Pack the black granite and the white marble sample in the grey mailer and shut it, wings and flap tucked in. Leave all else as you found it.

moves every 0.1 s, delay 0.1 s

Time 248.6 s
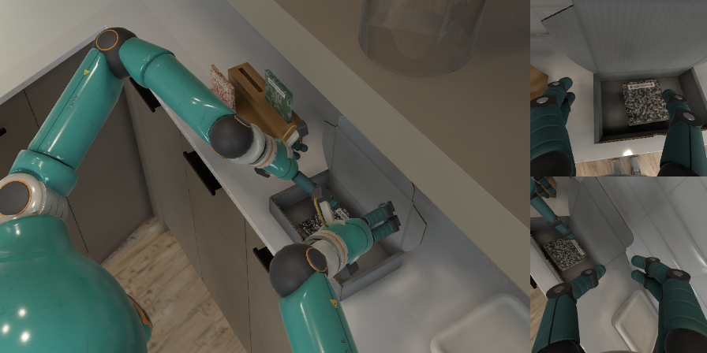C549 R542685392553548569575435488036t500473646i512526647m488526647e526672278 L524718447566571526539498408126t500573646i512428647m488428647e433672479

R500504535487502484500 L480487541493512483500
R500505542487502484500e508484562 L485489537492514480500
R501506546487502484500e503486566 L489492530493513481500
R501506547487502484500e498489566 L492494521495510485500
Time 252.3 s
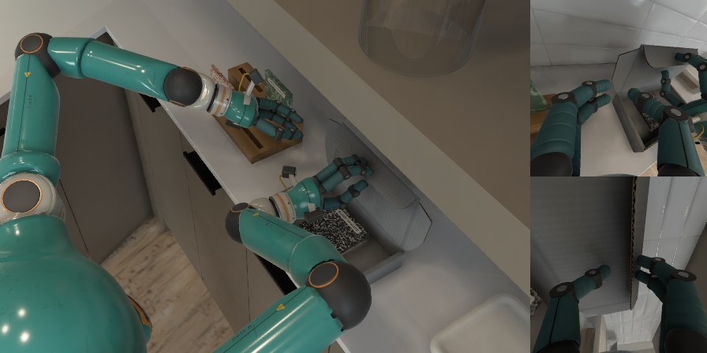C549 R547710435592494538495400496029t500483642i512530646m488528646e526681356 L516711468590543496508475404025t500522645i512480646m488480646e392683491

R484480485497498513500t500486504i500499500 L504500503500501499500
R479482471503498523500i500501501m500503502e508479467 L504500503t500501500
R479487458511499533500 L504500502
R491494452518500537500i500501500 L504500502
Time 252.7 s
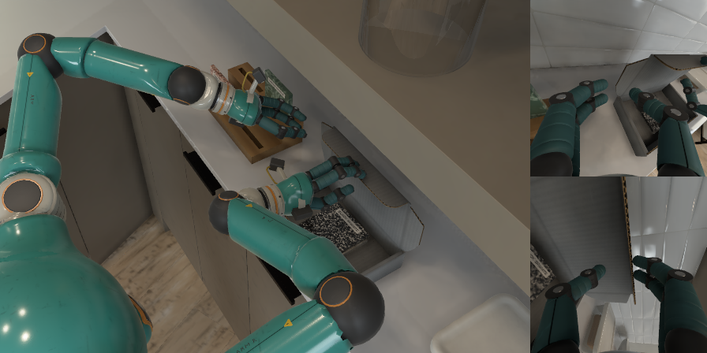C549 R539704426589518542522403495039t500472645i512527647m488529647e528673347 L518711469590543495507474404030t500524645i512477647m488477647e393683491

R508500451522501538500e523512424 L504500503
R522505451525502538500e517518410 L504501503499501500500
R529507452526503538500e506521401 L503500502
R532508454526503537500e492522401 L503500502e501497500
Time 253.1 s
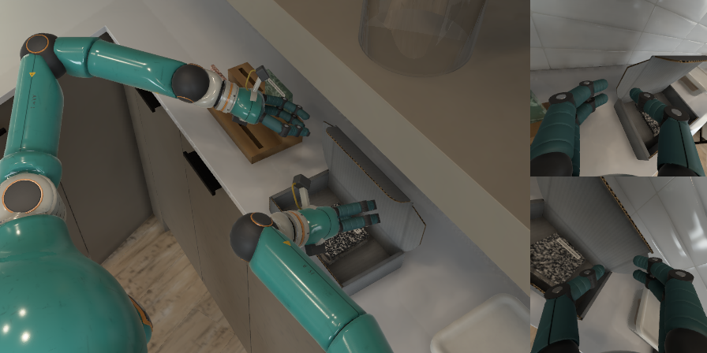C549 R543705405571547552568435466040t500471645i512528646m488528647e537677315 L520711471590543494506474404030t500524645i512477647m488477647e394684491

R534507460527502536500m500500499e480519409 L503500502
R540507478528501534500e479517433 L502500502
R544506496529501531500e486515463 L502501502
R541505506526500525500e494512483 L502501503
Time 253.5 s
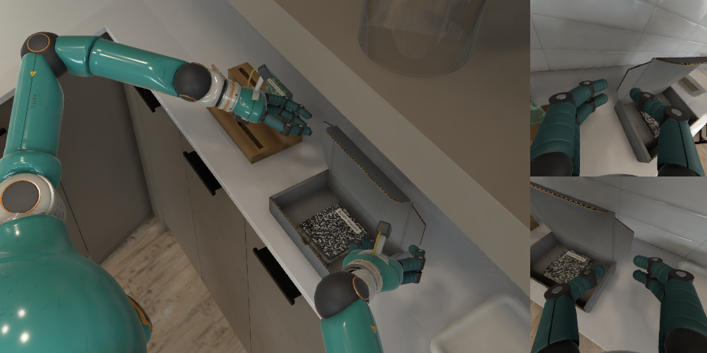C549 R558708392546553572586495449040t500471645i512528646m488528646e531685279 L520711471590542494506474404030t500524645i512477647m488477647e395683491

R534504507521500518500 L503500503500501500500
R519503504512500510500
R506502502
hold
